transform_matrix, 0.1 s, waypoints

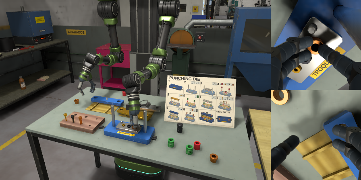R 393 -278 972, 0 0 -100, -86 50 0, 49, tips 0 -34 146, 12 32 147, -12 32 147. L 654 155 946, -8 -4 -100, 88 46 -9, 8, tips 0 12 144, 12 -13 146, -12 -13 146. Base. Camera 1504 453 1540, -87 -29 -40, -31 95 -2
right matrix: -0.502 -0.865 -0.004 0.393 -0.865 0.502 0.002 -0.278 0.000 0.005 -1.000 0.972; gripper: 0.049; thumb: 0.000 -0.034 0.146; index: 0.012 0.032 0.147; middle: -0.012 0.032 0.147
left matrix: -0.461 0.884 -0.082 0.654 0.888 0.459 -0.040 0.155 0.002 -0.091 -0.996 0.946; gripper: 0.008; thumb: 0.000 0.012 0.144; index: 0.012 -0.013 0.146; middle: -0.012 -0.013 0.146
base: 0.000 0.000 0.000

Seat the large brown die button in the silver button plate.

right matrix: -0.495 -0.869 -0.003 0.393 -0.869 0.495 -0.002 -0.278 0.003 0.002 -1.000 0.973; middle: -0.012 0.033 0.146
left matrix: -0.461 0.882 -0.095 0.650 0.887 0.459 -0.039 0.156 0.009 -0.102 -0.995 0.925; gripper: 0.000; thumb: 0.000 0.001 0.139; index: 0.012 -0.003 0.142; middle: -0.012 -0.003 0.142
base: 0.001 0.000 0.000
